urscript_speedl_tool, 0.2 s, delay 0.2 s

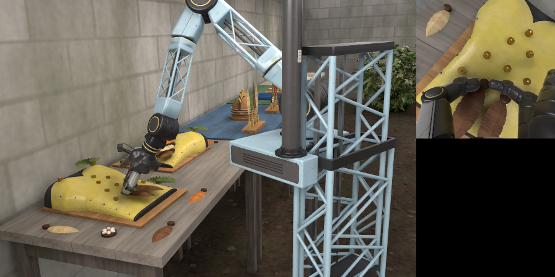R -325 526 1379, -58 81 9, -8 -17 98, 16, tips 0 -23 159, 30 125 157, 0 16 161, -30 125 156. Base. Camera 1399, -1 25 97, 100 4 0

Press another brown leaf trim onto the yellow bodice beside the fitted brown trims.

speedl(in_tool([0.018, 0.005, -0.027, 0.00, 0.00, 0.00]), a=5)
rq_move(216)
set_thumb([0.000, -0.008, 0.000])
set_index([0.000, -0.006, 0.002])
set_middle([0.000, 0.019, 0.000])
set_ring([0.000, 0.000, 0.000])
set_base([0.000, 0.000, 0.00])
